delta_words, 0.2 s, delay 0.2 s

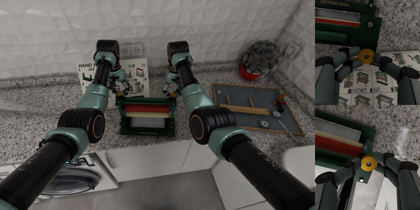R 79 523 525, 0 100 -1, 95 0 30, 18, tips 0 -18 145, 12 16 146, -12 19 146. L -190 522 538, 0 100 0, -100 0 -3, 18, tips 0 18 145, 12 -20 146, -12 -15 145. Base. Head 0 49. Camera 756, 0 75 66, 100 0 0

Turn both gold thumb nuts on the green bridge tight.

R right 2 up 1 away 1 cw 1 close 15t500524489i500484494m500480492 L right 1 up 1 near 3 cw 2 close 15t500476489i500522491m500513495 B500500500 E499500
